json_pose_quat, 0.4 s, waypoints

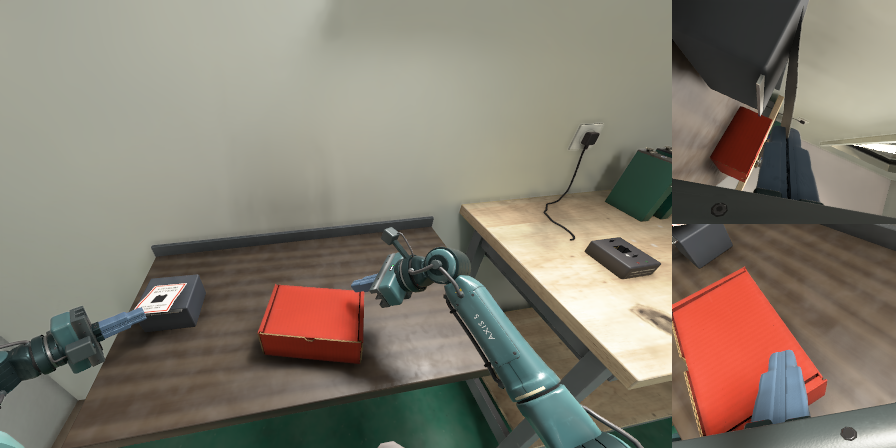R 546 40 137, 23 74 -64, 96 -29 1, 0. L 411 491 108, 78 -61 -13, 21 6 98, 0. Base. Head 10 36. Camera 116 15 616, 80 14 -59, 17 -99 0
{"right": {"position": [0.546, 0.040, 0.137], "rotation": [0.250, -0.727, -0.539, -0.345], "gripper": 0.000}, "left": {"position": [0.411, 0.491, 0.108], "rotation": [0.616, 0.644, 0.388, 0.237], "gripper": 0.000}, "base": [0.000, 0.000, 0.000], "head": [0.172, 0.627]}

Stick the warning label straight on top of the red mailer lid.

{"right": {"position": [0.546, 0.039, 0.137]}, "left": {"position": [0.415, 0.456, 0.158]}}
